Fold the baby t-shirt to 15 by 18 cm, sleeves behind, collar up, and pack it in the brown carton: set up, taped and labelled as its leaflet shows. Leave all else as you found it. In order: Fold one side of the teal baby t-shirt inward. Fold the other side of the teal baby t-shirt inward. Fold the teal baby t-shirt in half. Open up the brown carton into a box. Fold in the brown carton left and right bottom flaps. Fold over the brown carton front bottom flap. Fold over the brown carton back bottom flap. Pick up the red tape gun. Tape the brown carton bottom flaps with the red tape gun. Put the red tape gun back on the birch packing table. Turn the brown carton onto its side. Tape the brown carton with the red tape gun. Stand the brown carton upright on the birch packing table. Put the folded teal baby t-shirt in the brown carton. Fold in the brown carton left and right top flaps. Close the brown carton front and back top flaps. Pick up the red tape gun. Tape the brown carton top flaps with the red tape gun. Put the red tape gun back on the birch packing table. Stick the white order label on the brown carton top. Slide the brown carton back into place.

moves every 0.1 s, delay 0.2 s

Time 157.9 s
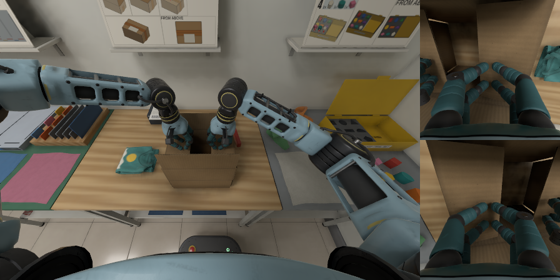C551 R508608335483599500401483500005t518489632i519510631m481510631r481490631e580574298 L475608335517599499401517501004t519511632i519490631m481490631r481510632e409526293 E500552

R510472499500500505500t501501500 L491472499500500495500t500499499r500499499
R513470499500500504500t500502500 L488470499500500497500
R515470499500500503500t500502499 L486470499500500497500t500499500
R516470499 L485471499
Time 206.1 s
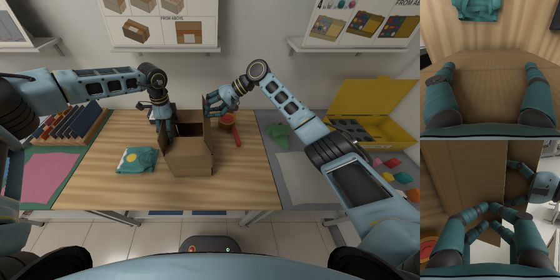C551 R499592363426567499433426499000t519490631i519507630m481508630r481490631e577574299 L457608355500600500500500600112t519566631i519434631m481434631r481565631e409536297 E500552

R491503498 Lt498500500
R491503498500500498500i500510504
R491503498m500505502
R491503499500500498500i500510503
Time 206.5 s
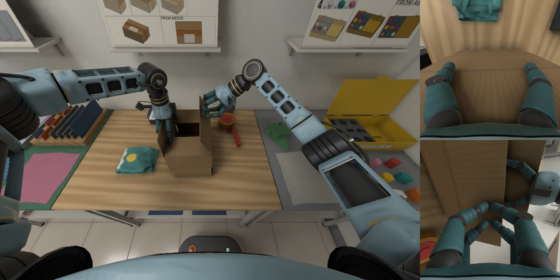C551 R496593363428569498431428499002t519490631i519508630m481510631r481490631e575573300 L457608355500600500499500600112t519566631i519434631m481434631r481566631e409536297 E500552

R491504499500501498500 Lt498500500
R491504499i500509503
R491505498500500498500m500502501
R492505498501500498500
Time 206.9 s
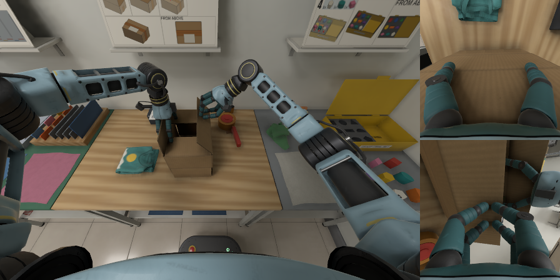C551 R494594363429571498429429499004t519490631i519510631m481511632r481490631e573573300 L457608355500600500499500600112t519566631i519434631m481434631r481566631e409536297 E500552

R492505498501500498500
R493505499501500498500m500501500
R493505499500500498500m500500501 Lm500499500
R493505499500500498500i500507502m500499500 Lt498499500m500499500
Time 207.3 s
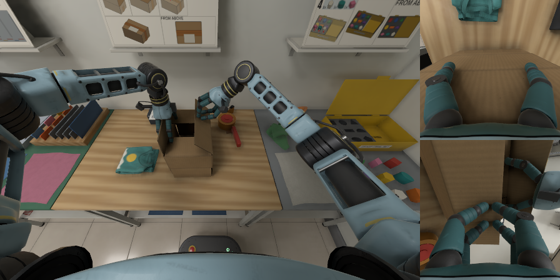C551 R492595363431572499428431498004t519490631i519511631m481512632r481490631e571573301 L457608355500600500500500600112t519566631i519434631m481434631r481566631e409536297 E500552

R494505499500500498500m500498499 Lm500500501
Ri500506502m500498499 Lm500501500
R497502499500501499500t499500500i500503501 Lm500501500
Ri500501501
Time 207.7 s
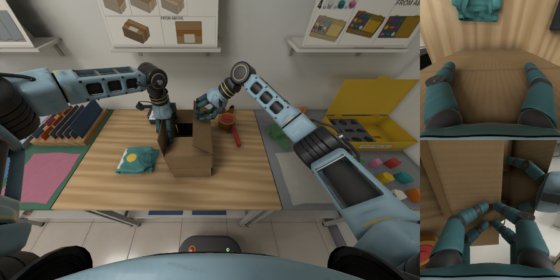C551 R490597363432574498426432498007t519490631i519514632m481511632r481490631e569572301 L458608355500600500500500600112t518566631i519434631m481433631r481566631e409536297 E500552

Ri500500501
hold
Rt500500501i500499500
R499502499
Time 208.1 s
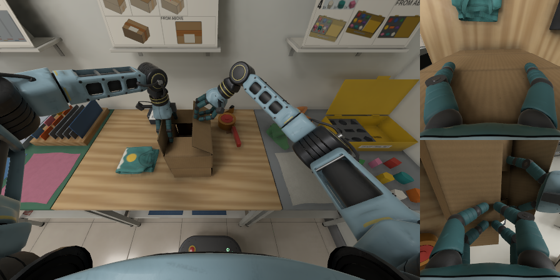C551 R490597363433574499426433499006t518491631i519513633m481510631r481490631e569572301 L458608355500600500500500600112t518566631i519434631m481434631r481566631e409536297 E500552

R497504498500500499500i500498499 Lr500499500
R495506498i500497499
R494507498501500498500t500499501
R493507498i500498499
R494507498501500498500t500498501
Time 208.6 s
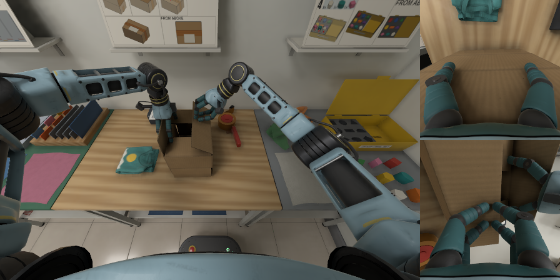C551 R489597363434575498425434499004t518491631i519511632m481510631r481490631e568572301 L457608355500600500499500600112t518566631i519434631m481434631r481566631e409536297 E500552

R494507498500500498500
R494507498500500498500
R494508498500501498500
R494508498500501498500
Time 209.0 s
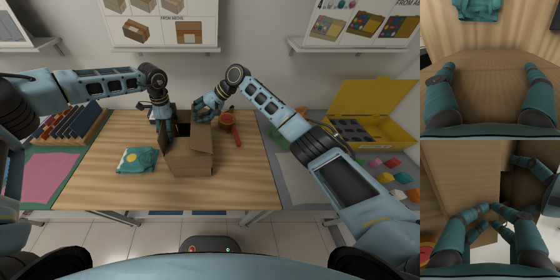C551 R488599362435576499424435498003t518491631i519510631m481510631r481490631e567572302 L458608355500600500499500600112t518566631i519434631m481434631r481566631e409536297 E500552

R495509498500501498500t500498500
R495509498500500498500 Lm500501500
R496509499500500497500
R496508499
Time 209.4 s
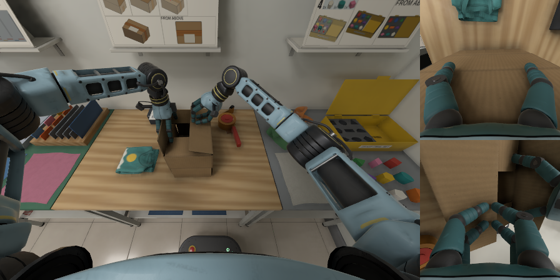C551 R486601362437578499422437499002t518491631i519510631m481510631r481490631e565572302 L458608355500600500500500600112t518566631i519434631m481434631r481566631e409536297 E500552

R497508499501500498500r500500501 Lr500500501
R497509499501500498500
R497509499501500498500 Lm500499500
R498508499500500498500 Lt499500501
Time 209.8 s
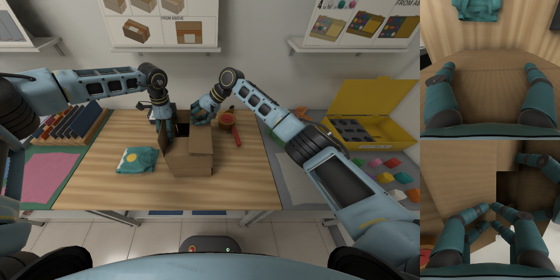C551 R485604362439580499420439498003t518491630i519510631m481510631r481491631e564572302 L458608355500600500500500600112t518566631i519434631m481434631r481566631e409536297 E500552

R498506498t500498502
Rr500498501 Lr500500499
R500503499t500497502
hold
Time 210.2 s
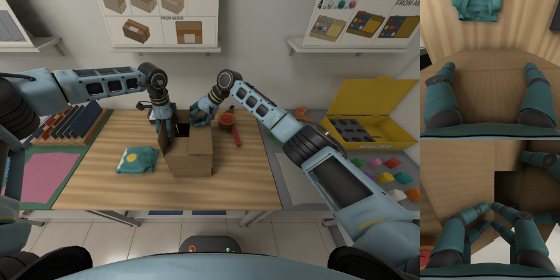C551 R484605362441581499419441498002t518491631i519510631m481510631r481492631e563572302 L458608355500600500500500600112t518567632i519434631m481433631r481566632e409536297 E500552

Lt499499500
Rr500498500
L501500499t500494499i500505500m500506500r500494500
L501499499
L501497499t500496500i500505500
Rt500496501 L501495498t500495500i500505500m500505500r500495500
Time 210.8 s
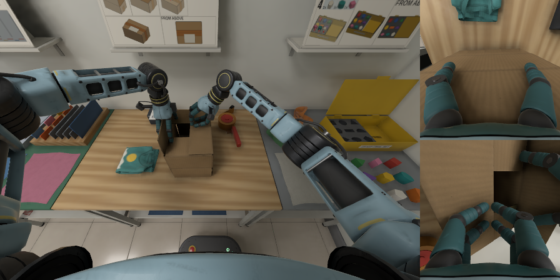C551 R484606362441581499419441498002t519491631i519510631m481510631r481491631e562572302 L458608355500600500500500600112t518565631i519435631m481434631r481565631e409536297 E500552

L501494498t500494500i500505500m500505500r500495500
R501502498500500501500 L501492498t500495500i500505500m500505500r500495500
L501492498t500495500i500504500m500505500r500495500
R501502499500500502500t500496501 L501492497t500495500i500504500m500505500r500495500
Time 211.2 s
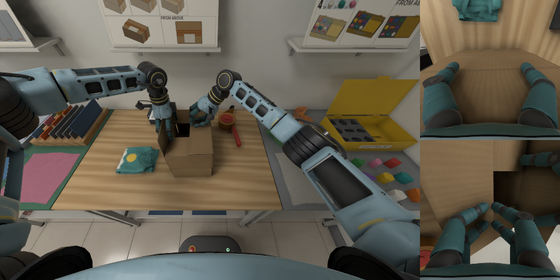C551 R484606362441581499419441498003t519491631i519510631m481510631r481490631e562572302 L458607354500600500500500600101t519558631i519442631m481442631r481558631e409536297 E500552

R501502499r500498501 L501492497t500495500i500504500m500505500r500495500
L501492496t500495500i500504500m500505500r500495500
R501502498500500501500 L501492497t500495500i500504500m500505500r500495500
L501492497t500495500i500504500m500505500r500495500
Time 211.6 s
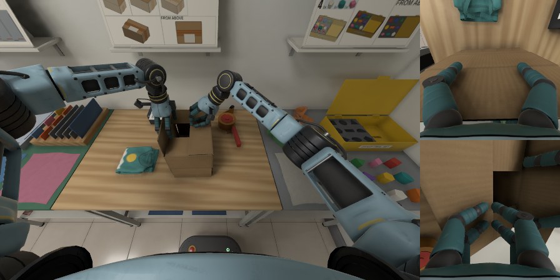C551 R484606362440580499420440498003t519490631i519510631m481510631r481490631e563572302 L458605354500600500500500600090t519552631i519446631m481447631r481552631e409535296 E500552

R502502499500500501500t500497501 L501492497t500495500i500504500m500505500r500495500
R501502499500500501500 L501492496t500495500i500505500m500505500r500495500
R501502499500500502500 L501493495501500500500t500495500i500505500m500505500r500495500
L501493495t500495500i500505500m500505500r500495500
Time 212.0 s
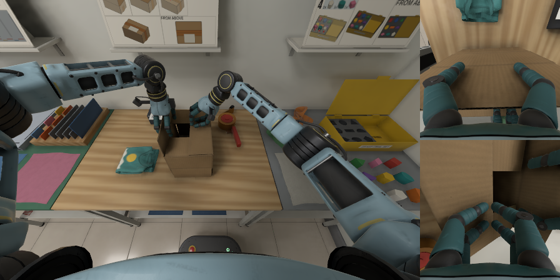C551 R484606362439579499421439498003t519490631i519510631m481510631r481490631e563573301 L458602353500600500501500600080t519546631i519451631m481453631r481547631e408534296 E500552

L500493495503500500500t500495500i500505500m500505500r500495500
R501502499500500501500 L500493495503500501500t500495500i500505500m500505500r500495500
L500493495503500501500t500495500i500505500m500505500r500495500
R501502499500500502500 L501493495503500500500t500495500i500505500m500505500r500495500
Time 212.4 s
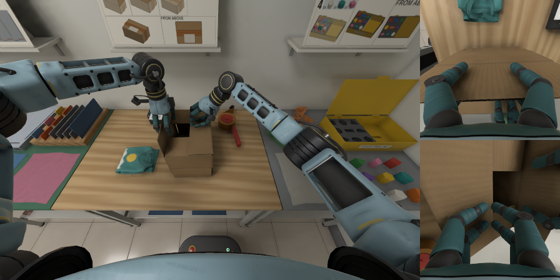C551 R484606362438578499422438498003t519490631i519510631m481510631r481491631e563573301 L458600352500600501500499600068t519541631i519456631m481458631r481541631e407533295 E500552

L501493495503500500500t500495500i500505500m500505500r500495500
L501494494503500500500t500495500i500505500m500505500r500495500
R501502499500500501500 L500494494503499500500t500495500i500505500m500505500r500495500
L500495493503499500500t500495500i500505500m500505500r500495500
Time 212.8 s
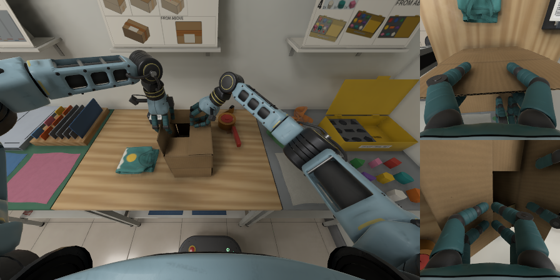C551 R484606362437577499423437498003t519490631i519510631m481510631r481491631e564574301 L458598351500600505501495600057t519535631i519461631m481463631r481536631e405532293 E500552

R501502499500500501500 L500494494503500500500t500495500i500505500m500505500r500495500e496494495
L501494493503500500500t500495500i500505500m500505500r500495500
R501502499500500502500 L501494493t500495500i500505500m500505500r500495500
L501495493502500500500t500495500i500505500m500505500r500495500
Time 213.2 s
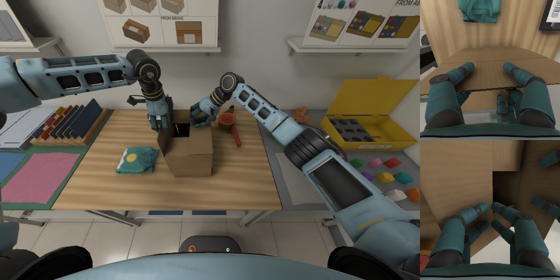C551 R484606362436577498423436498003t519490631i519510631m481510631r481491631e564574301 L458596349500600509500491600046t519529631i519467631m481469631r481531631e403530291 E500552

L501495493502500500500t500495500i500505500m500505500r500495500
R501502499501500501500t499497502 L501495493503500500500t500495500i500505500m500505500r500495500
Rr500497501 L500496493503499500500t500495500i500506500m500505500r500495500
R501502499500500501500 L500496493503499500500t500495500i500506500m500505500r500495500
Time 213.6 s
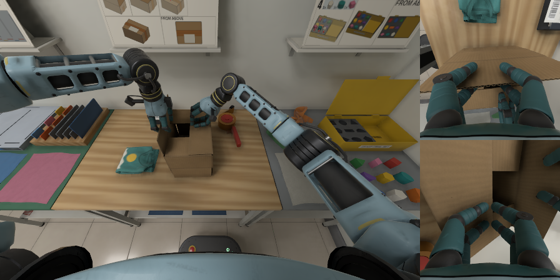C551 R484606362435576498424435499003t519490631i519510631m481510631r481491631e564575301 L458594347500599511500489599035t519523631i519472631m481474631r481525631e402529290 E500552

R501502499500500501500 L501496493t500495500i500506500m500505500r500495500
Rt500496501 L501496492502500500500t500495500i500506500m500505500r500495500
R501503499500500501500 L501496492502500500500t500495500i500506500m500505500r500495500
L500496492503500500500t500495500i500506500m500505500r500495500
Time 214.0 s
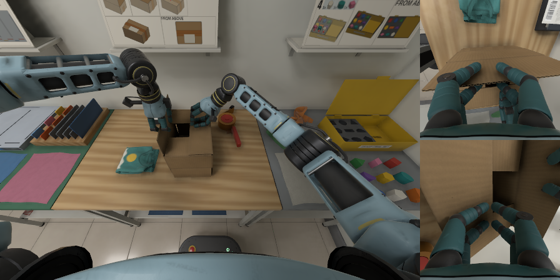C551 R484606362434575499425434498002t518491631i519510631m481510631r481491631e564575301 L458593345500599515499485599022t519517631i519478631m481480631r481520631e400528288 E500552

R501503499500500501500 L500496492i500506500m500505500r500495500
R501502499500500501500 L500496492503500501500i500506500m500505500r500495500
Rt500495502 L501496492t500498499i500504499m500503499r500497499
R501502499500500501500 L501497493502500500500t500489495i500517492m500517492r500483492
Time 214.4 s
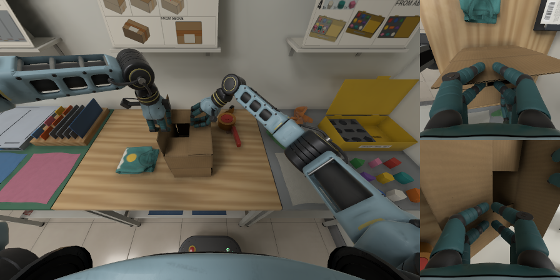C551 R484606362433574499426433498002t518491631i519510631m481510631r481491631e565575301 L458592343500598518499482598010t519511631i519485631m481485631r481514631e398527286 E500552

L501498494502500500500t500498500i500504499m500503499r500497499
Rt500495501r500497502 Lt500494498i500511496m500510496r500490496
R501503499 L501499497t500504502i500497502m500497503r500504503
Lm500497502
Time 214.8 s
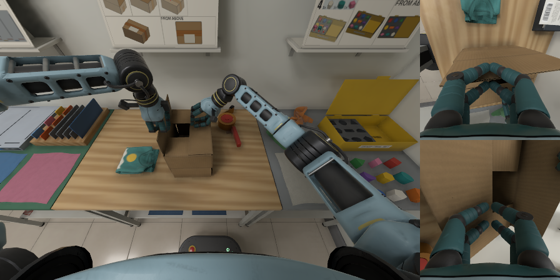C551 R484606362432574499426432498002t518491631i519510631m481510631r481491631e565576301 L458591341500598520499480598000t519506629i519493629m481493629r481506628e397527285 E500552

hold
hold
Rt500495502r500496501 Lr500501500
hold
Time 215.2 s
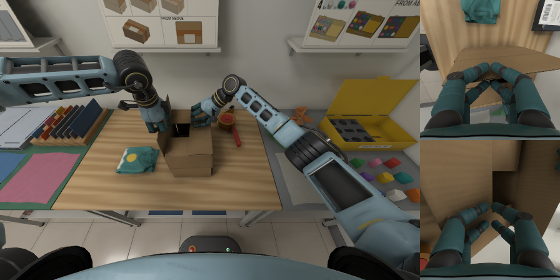C551 R484606362432573499427432498003t518491631i519510631m481510631r481491631e565576300 L458591340500598521499479598003t519510631i519491631m481490631r481509631e397527285 E500552

Rr500495501
Rt500494502
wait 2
L501499500
L503499500500499500500
Rt501494502 L506499500
L508499500
L509499500
L509499499
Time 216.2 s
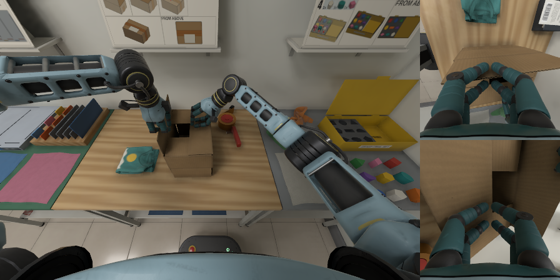C551 R484606362432573499427432498003t519491631i519510631m481510631r481491631e565576300 L459591340500598521498479598003t519510631i519491631m481490631r481510631e397527285 E500552

Rt500494502 L509499499
L509500499i500499500
L509500499
L509500500
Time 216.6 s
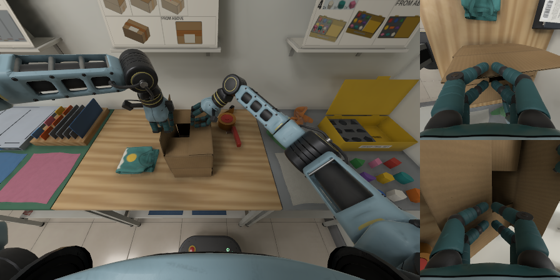C551 R485606362432574499426432498003t519490631i519510631m481510631r481490631e565576300 L462590340499598521498479598003t519510631i519490631m481490631r481510631e399526286 E500552

Rt500495502 L509500500t499501500
L509500500
L509501500
Rt500496502 L509502500
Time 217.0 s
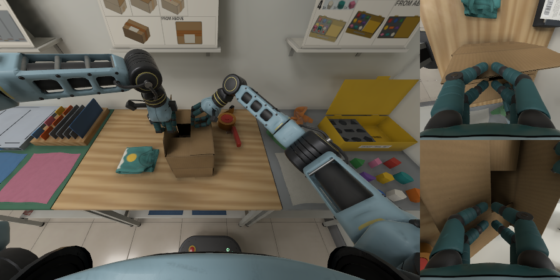C551 R485606362432574499426432498004t519490631i519510631m481510631r481490631e565576301 L464591341499598521498479598004t519510631i519489631m481490631r481510631e401526288 E500552

L509502500
L509502500
L510503500i500500501
Rr500498502 L510504500
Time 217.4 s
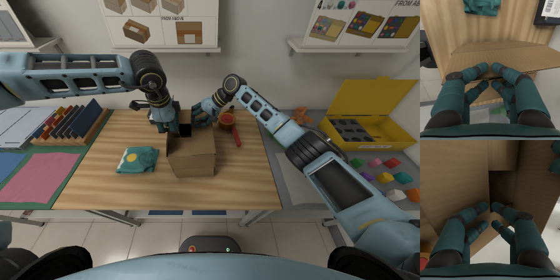C551 R485606363432574499426432498004t519490631i519510631m481510631r481489631e565576301 L466591341499598521498479598004t519510631i519490631m481490631r481510631e402526289 E500552

Rt499496502 L510504500i500500501
R501500500t499497501r500498501 L500499500500500500500
hold
Rt500497501
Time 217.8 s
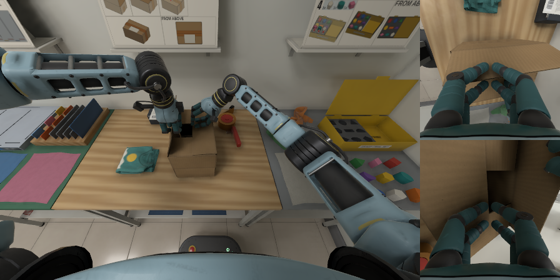C551 R485606363432574499426432498004t519490632i519510631m481510631r481490632e565576301 L468592341499598521498479598004t518510631i519491631m481490631r481510631e404526291 E500552

Rr500499500
L500500499
hold
Rt500499500r500501500
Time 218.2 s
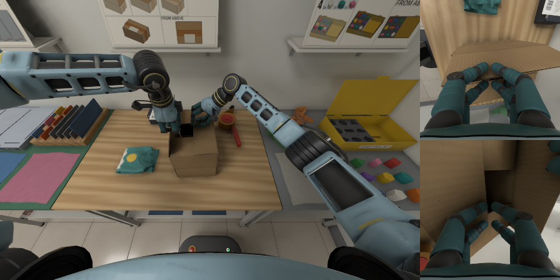C551 R485606363432574499426432498004t518489632i519510631m481510631r481489632e565575301 L467591340499598520498480598004t518510631i519490632m481490631r481510631e404526290 E500552

Rr500501499 L498501500500500499500
R501501498500500501500 L496501500
L494501499
Rt500499501 L494501499i500500499
L494501499
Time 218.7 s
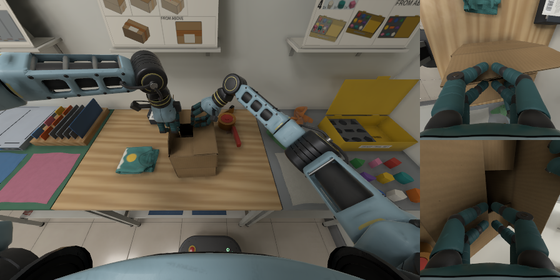C551 R485606362432573499427432498004t518490631i519510631m481510631r481490631e565576300 L466591341500598520498480598004t518510631i519490632m481490631r481510631e403526289 E500552

Rt501499501 L494501499t500501501
L493501499
L493501499t501501501
Rt500497500 L493501499t501500500
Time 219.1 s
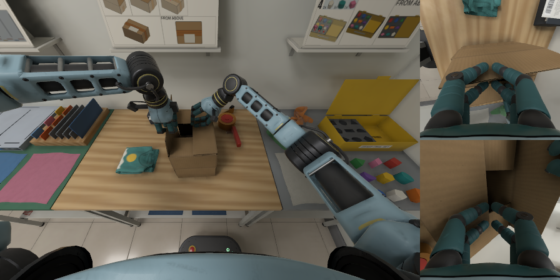C551 R485606362432573499427432498002t518491631i519510631m481510631r481490631e565576300 L464592341500598520498480598004t518511631i519490631m481490631r481510631e401527288 E500552

R502501499500500499500t500497500r500500501 L493501498t500499499
R502500499500500498500 L493501498
R502500499501500496500t500497501 L493501499
R503500499501500495500r500499501 L493501499
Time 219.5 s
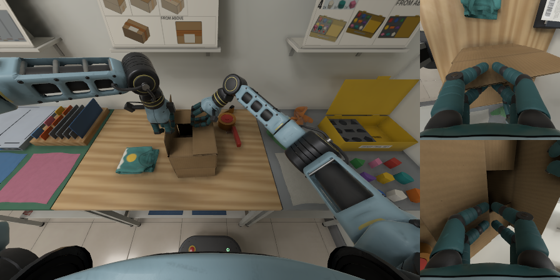C551 R485606362432573499427432498002t519491630i519510631m481510631r481491631e565576300 L462592340500598520498480598004t519510631i519490631m481490631r481510631e399527287 E500552

R503500499501499493500r500498501 L493501500
R504499499502499490500 L494501499
R504499499502499488500t500496502 L496500499
R504499499503499487500
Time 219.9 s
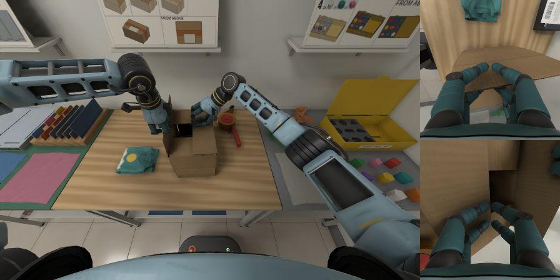C551 R485606362436577499423436497002t519491630i519510631m481510631r481492631e565574301 L459593341500598520498480598004t518510631i519490631m481490631r481510631e397528286 E500552

R504499499503500487500 L499499499
R505499499503500487500r500499500
R505499499503500487500 L499500499
R504499499502499487500
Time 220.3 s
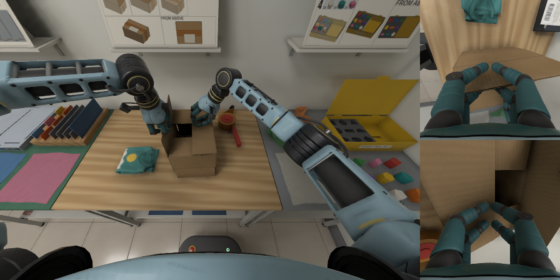C551 R487605363448585501415448495002t519491631i519510631m481510631r481491632e563571302 L458593340500598520498480598004t518510631i519490631m481490631r481510631e397528285 E500552

R504499499502499486500
R504499499502500486500
R504499499503500486500t500495502
R504499499503500487500 L499499499
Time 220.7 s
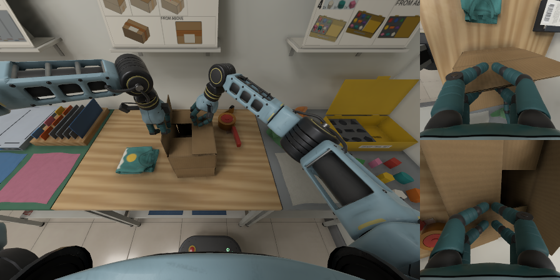C551 R488605363461592502408461494002t519491631i519510631m481510631r481490632e559567304 L458593340500598520498480598004t518510631i519490631m481490631r481510631e396528285 E500552

R504500499503500487500
R504500499503500487500t499495501
R504500499503500487500
R504500499503500487500 L500500499m500500501
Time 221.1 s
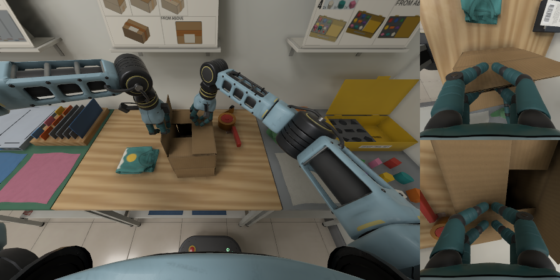C551 R489605363475597505403476493003t519491631i519510631m481510631r481490632e555563304 L458593340500598520498480598004t518510631i519490631m481490631r481510631e396528285 E500552

R504500499503500487500
R504501499503500488500
R504501499503500489500t500498501 L500500499
R503501499503500492500t501502500
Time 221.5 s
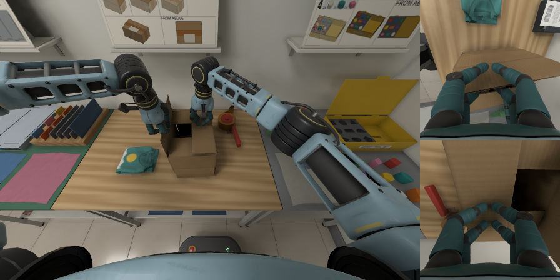C551 R491605363490599508401490492006t518488632i519510631m481510631r481490632e551560304 L457593340500598520498480598004t518510631i519490631m481490632r481510631e396528285 E500552

R502500499502500494500t501504500i500499500
R502501499501500497500t500503499 L500499500m500500499
Rt500502499
Ri500499500
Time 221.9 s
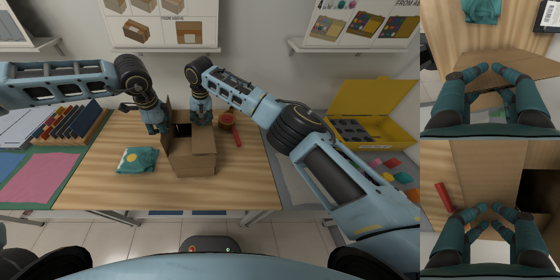C551 R492605363499599510400500492005t519489632i519510631m481510631r481490632e548558304 L457593340500598520498480598004t518510631i519490631m481490632r481510631e396528285 E500552

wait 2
Rt500486500r500493499
Rt500481502r500489501 Lm500501499
Rt500471504r500484504
Rt500471502r500484503 Lm500501500
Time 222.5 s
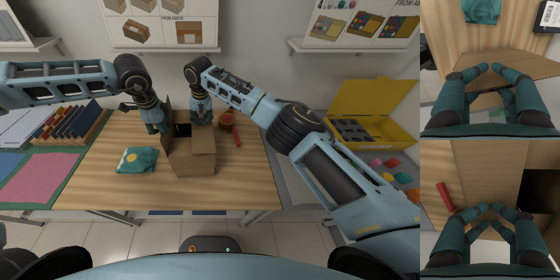C551 R492605363499599510400500492006t519488631i519510631m481510631r481489631e547558304 L457593341500598520498480598004t518510631i519490631m481489631r481510631e396528285 E500552

Rt500473499r500484502
Rt500478498r500484501
Rt500483498r500484500 Lm500501500
Rt500487498r500483499
